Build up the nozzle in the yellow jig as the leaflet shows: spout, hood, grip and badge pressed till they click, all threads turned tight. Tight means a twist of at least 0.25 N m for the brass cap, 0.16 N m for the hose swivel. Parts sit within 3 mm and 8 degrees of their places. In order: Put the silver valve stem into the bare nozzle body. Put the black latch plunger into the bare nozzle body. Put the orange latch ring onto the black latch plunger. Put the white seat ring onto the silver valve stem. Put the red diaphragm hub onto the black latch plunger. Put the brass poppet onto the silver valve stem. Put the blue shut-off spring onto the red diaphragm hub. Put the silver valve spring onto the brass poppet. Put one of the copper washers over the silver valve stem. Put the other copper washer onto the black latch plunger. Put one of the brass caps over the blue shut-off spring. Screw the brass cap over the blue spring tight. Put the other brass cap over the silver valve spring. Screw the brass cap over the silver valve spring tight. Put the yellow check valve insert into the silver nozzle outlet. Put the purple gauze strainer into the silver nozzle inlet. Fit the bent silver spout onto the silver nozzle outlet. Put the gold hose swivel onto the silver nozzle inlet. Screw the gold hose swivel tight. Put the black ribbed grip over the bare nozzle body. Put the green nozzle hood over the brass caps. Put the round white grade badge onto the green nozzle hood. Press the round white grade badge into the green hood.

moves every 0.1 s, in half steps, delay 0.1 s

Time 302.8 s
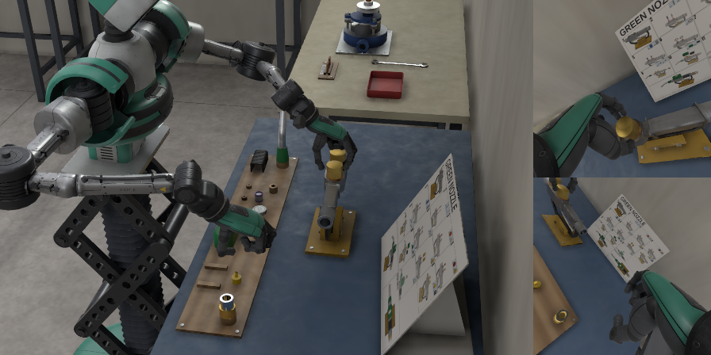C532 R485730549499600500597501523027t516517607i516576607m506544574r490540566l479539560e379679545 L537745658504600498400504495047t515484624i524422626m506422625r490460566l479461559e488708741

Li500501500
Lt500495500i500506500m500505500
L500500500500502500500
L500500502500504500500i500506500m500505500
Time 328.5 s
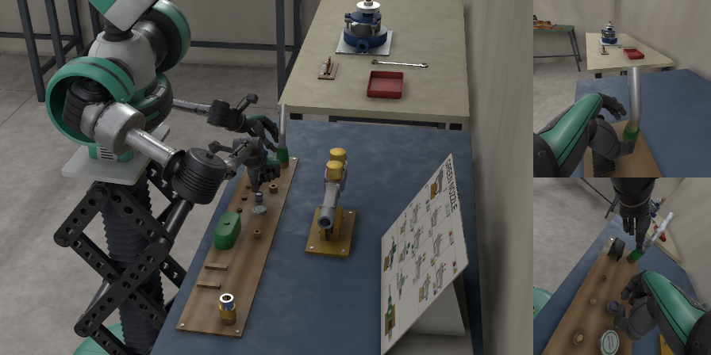C532 R488780686500600502532498595003t517534606i518560608m506544574r490540566l478540560e461705584 L500770732562577487479500402048t515484624i523421626m506422625r490460566l479461560e393734760

hold
hold
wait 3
R500502500
R500508498502500502500
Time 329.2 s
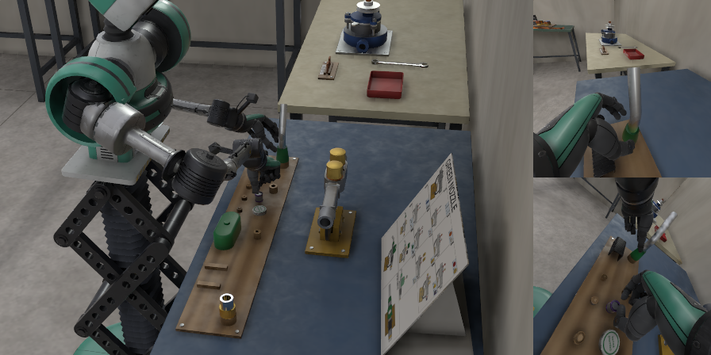C532 R488780686501600502532498595003t517534606i518560608m506544574r490540566l478540560e461705584 L500770732562577487479500402048t515484624i523421626m506422625r490460566l479461560e393734760

R498514498
R500516498
R500514500
R500510500
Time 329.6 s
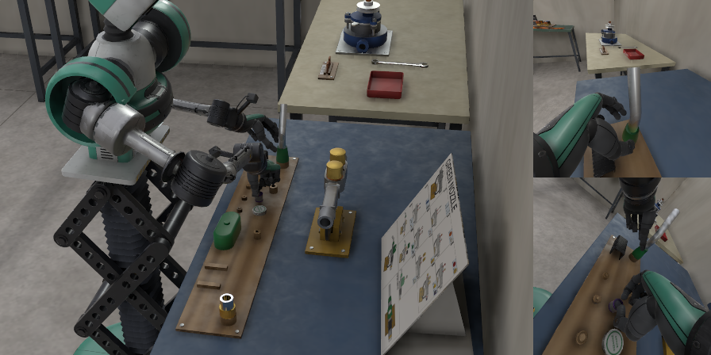C532 R488783686500600503532497595003t517534606i518560608m506544574r490540566l478540560e460706584 L500770732562577487479500402048t515484624i523421626m506422625r490460566l479461560e393734760

hold
R500502500
R500502500
hold
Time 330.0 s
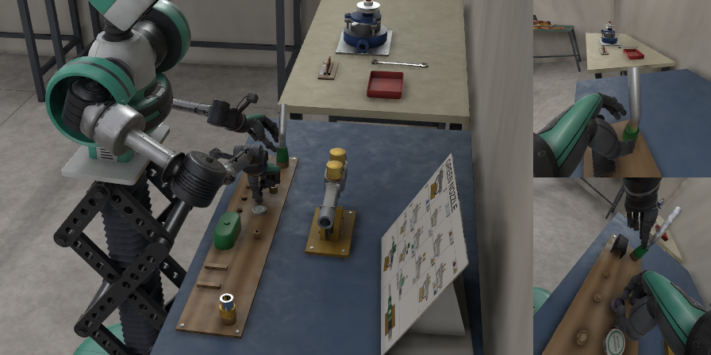C532 R488784686500600503532497595003t517534606i518560608m506544574r490540566l478540560e460707585 L500770732562577487479500402048t515484624i523421626m506422625r490460566l479461560e393734760

hold
hold
Ri500499500
hold
R500502500
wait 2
R500502498i499500500
hold
Ri499501500
R500500500t500494502i498506500
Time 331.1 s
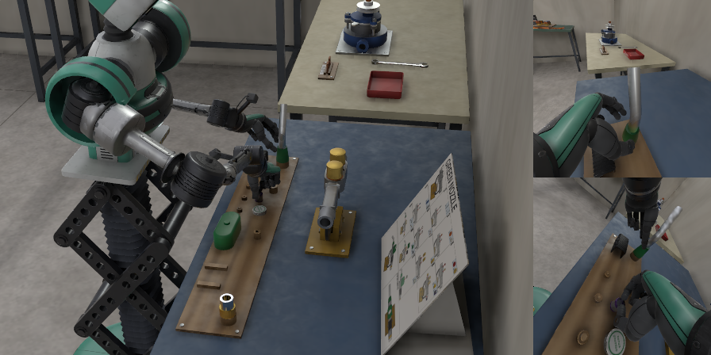C532 R488784686500600503532497595002t517535606i518559607m506544574r490540566l478540560e460707585 L500770732562577487479500402048t515484624i523421626m506422625r490460566l479461560e393734760

R500496500t500488502i498513500
R502494500t499485501i497515500
Rt500486500i499507500
Rt500496499i500501500
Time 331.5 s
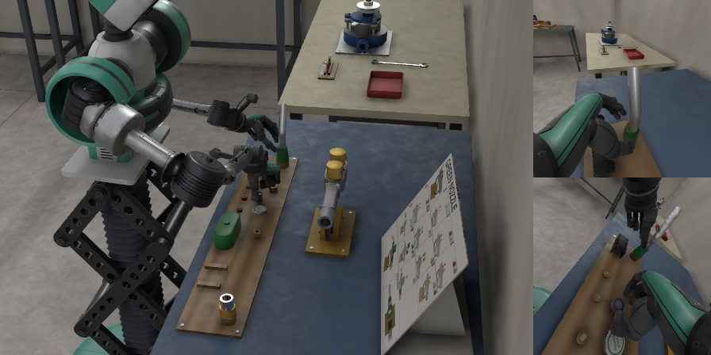C532 R488784686500600503532497595021t517522607i517572608m506544574r490540566l478540560e460707585 L500770732562577487479500402048t515484624i523421626m506422625r490460566l479461560e393734760

Rt500502499
R500500500
R500502500
R498506500
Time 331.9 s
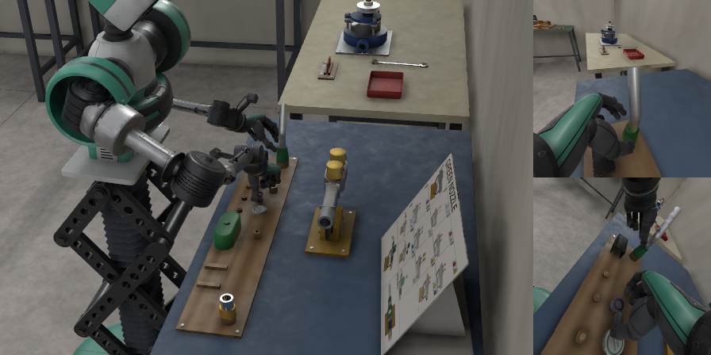C532 R488784686500600503532497595021t517522606i517571608m506544574r490540566l478540560e460707585 L500770732562577487479500402048t515484624i523421626m506422625r490460566l479461560e393734760

R498508500
R500510500
R502508500
R500506500
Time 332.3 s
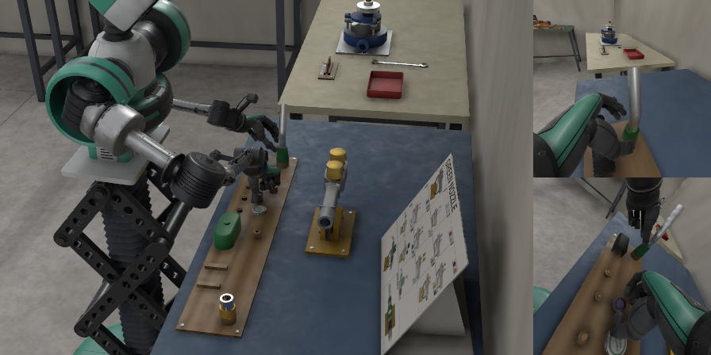C532 R488786686500600503532497595020t517522606i517571608m506544574r490540566l478540560e460708585 L500770732562577487479500402048t515484624i523421626m506422625r490460566l479461560e393734760

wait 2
R500500500
hold
Rt500503500i500496500
Rt500504500i500495500
hold
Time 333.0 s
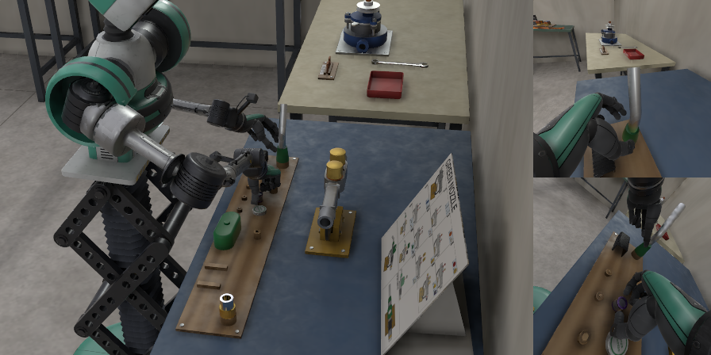C532 R488786686500600503532497595020t517523606i517571608m506544574r490540566l478540560e460708585 L500770732562577487479500402048t515484624i523421626m506422625r490460566l479461560e393734760

Rt501503500i501495500
Ri501495500
Rt500502500i500495500
Rt500503500i500495500
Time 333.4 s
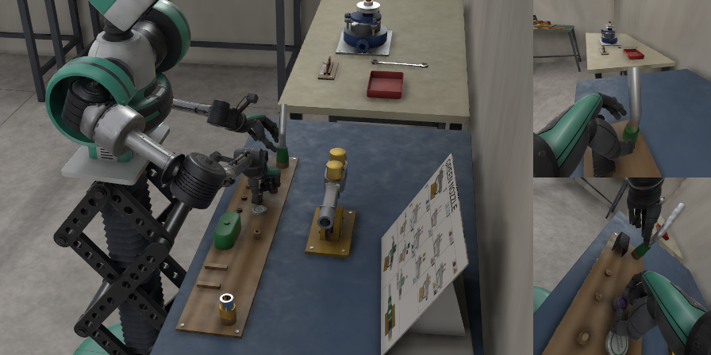C532 R488786686500600503532497595012t518527606i518564608m506544574r490540566l478540560e460708585 L500770732562577487479500402048t515484624i523421626m506422625r490460566l479461560e393734760

Rt500499500i500499500
Rt500501499i501498498m500500499r500500499l501500499
Rt500503498i501496497m500500497r500500497l501500497
R500496500502500500500t500504498
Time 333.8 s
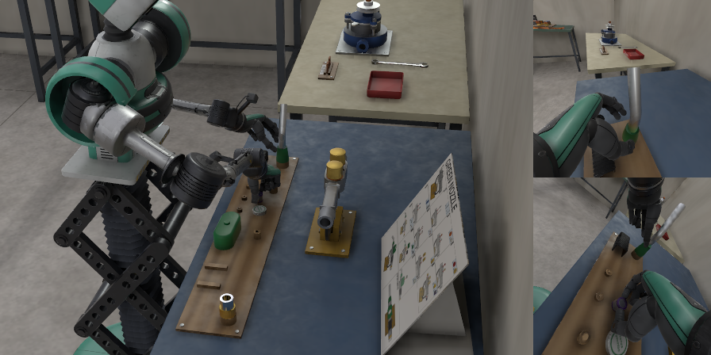C532 R488786686500600503532497595010t517528606i518562607m506544573r490540565l479540559e460708585 L500770732562577487479500402048t515484624i523421626m506422625r490460566l479461560e393734760

R502486498507504503500t500504499i500496499m500500497r500500497
R502476489514512509500i500495499m500500497r500500497l500500498
R504472471524522517500m500500497l501500498
R507468445534530524500m500500497r500500497l501500498
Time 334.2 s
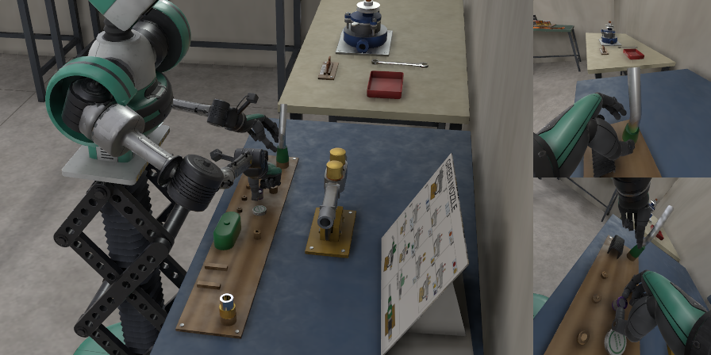C532 R488782684495599513540490591009t518530607i518563608m506544569r490540561l479540556e457708580 L500770732562577487479500402048t515484624i523421626m506422625r490460566l479461560e393734760

R509466418541534528500m500500497r500500497l500501498
R515462397545538529500e417492405
R520464381547538529500m500500497r500501497l500500498e381526413
R522468373545538529500m500500497l500501498e365544430
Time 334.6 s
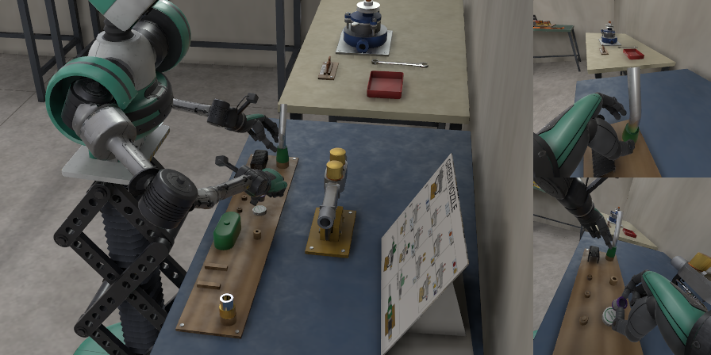C532 R491774666483588545565476572009t518530607i518563608m506544566r490540559l479541553e440708561 L500770732562577487479500402048t515484624i523421626m506422625r490460566l479461560e393734760

R523472368543536530500e376538453
R528474371543534528500e400526470
R533478375545534527500m500501499r499501499l500501499e423518484
R539478377545536527500e438522495
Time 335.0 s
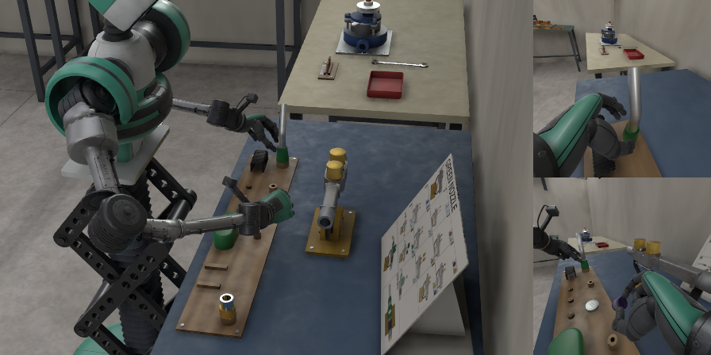C532 R496769643483570570584473548009t518530607i518563608m506544564r490541557l478541552e422713555 L500770732562577487479500402048t515484624i523421626m506422625r490460566l479461560e393734760

R547478382543536528500e451530508
R549484392543534528500m500501499r500502499e465540520
R552486405543534528500e479544527
R553490421540534526500e491546533
